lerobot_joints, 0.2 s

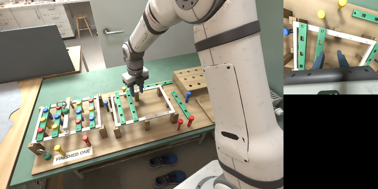R joints 0 30 106 0 45 -4, 576 3 134, 0 0 -100, 7 -100 0, 38. Torso joints 543. Base. Camera 104 221 632, 63 -33 -70, -49 -87 -3
{"j1.pos": -0.3, "j2.pos": 29.6, "j3.pos": 105.6, "j4.pos": -0.1, "j5.pos": 45.0, "j6.pos": -3.7, "grip.pos": 35, "t1.pos": 543.4, "forward.pos": 0.0, "left.pos": 0.0, "turn_left.pos": 0.0}

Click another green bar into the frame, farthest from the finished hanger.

{"j1.pos": 6.7, "j2.pos": 34.3, "j3.pos": 97.2, "j4.pos": -0.3, "j5.pos": 48.6, "j6.pos": -36.6, "grip.pos": 35, "t1.pos": 543.3, "forward.pos": 0.1, "left.pos": 0.0, "turn_left.pos": 0.0}
